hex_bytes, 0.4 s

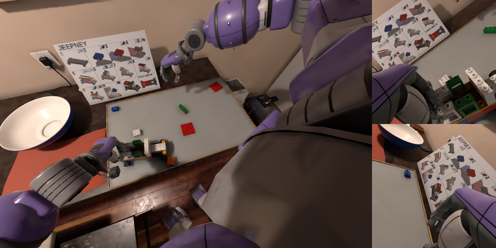R -68 408 466, 0 100 0, -95 0 32, 28, tips 15 25 124, 24 68 125, 6 68 125, -10 40 66. L -245 468 129, 4 100 2, 22 1 -97, 10, tips 14 -33 124, 24 -57 126, 7 -59 125, -10 -43 56. Base. Head -41 61. Camera 585, 0 87 48, 100 0 0

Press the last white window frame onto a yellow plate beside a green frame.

800800800800800800B5280080080080080080080080080080080080080C8017F3859812792FFF800800800800800800800800800800800800800800800800800
